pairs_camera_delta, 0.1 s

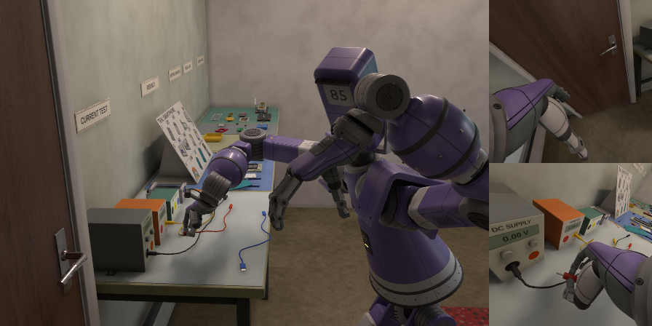R -180 234 1504, -24 97 10, -35 -18 92, 1, tips 18 34 106, 20 56 108, 6 45 63, -10 43 56. L 108 85 780, 2 96 29, 98 -7 17, 96, tips 15 12 123, 21 -106 124, 4 -106 125, -13 -107 122. Base. Camera 1667, -2 -96 -29

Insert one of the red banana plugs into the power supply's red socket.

R: position x=-24 y=+10 z=-1 rotation rx=-0.2 ry=+9.0 rz=+2.7 grip=-1 thumb thumb_x=+1 thumb_y=+5 thumb_z=-3 index index_x=+0 index_y=-7 index_z=-4 middle middle_x=+0 middle_y=+0 middle_z=+0 ring ring_x=+0 ring_y=-1 ring_z=+1 | L: position x=+0 y=+0 z=+0 rotation rx=+0.1 ry=+0.0 rz=+0.0 | base forward=+0 left=+0 turn_left=+0.0
